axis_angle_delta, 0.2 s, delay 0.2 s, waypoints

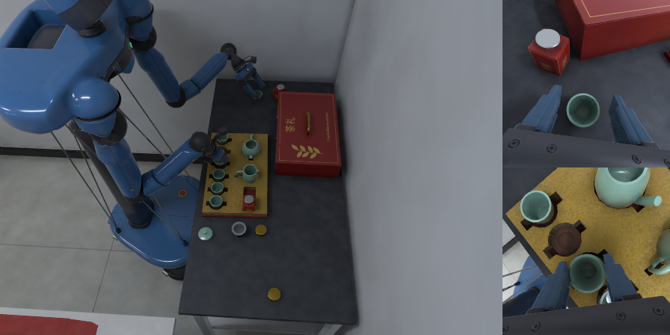R 363 -19 73, 20 37 -91, 88 -47 0, 48. L 500 397 64, 62 -34 -71, -48 -88 0, 68. Base. Camera 557 -911 1313, -4 56 -82, 100 6 -1

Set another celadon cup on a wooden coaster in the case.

right position: 0.0 0.0 -0.8; gripper: 3.8
left position: -0.1 0.0 -0.9; rotation: 0.70 -0.08 -0.71 0.4
base: 0.0 0.0 0.0
